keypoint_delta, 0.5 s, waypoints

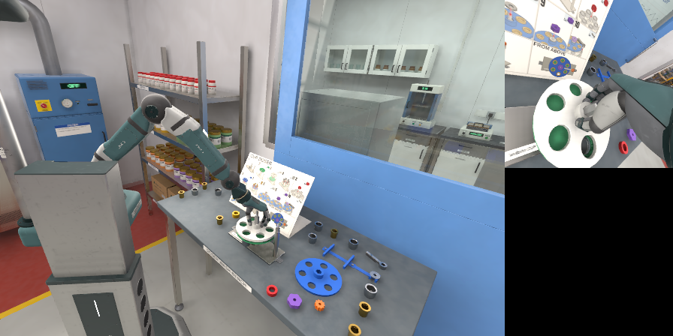R 48 621 840, 0 100 1, 100 0 2, 30, tips 15 22 124, 22 67 126, 4 68 125. Base. Camera 729, 2 40 92, 100 -5 0

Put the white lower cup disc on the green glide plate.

R499504500492501501507501501t500495500i500505500m500505500 B500500500
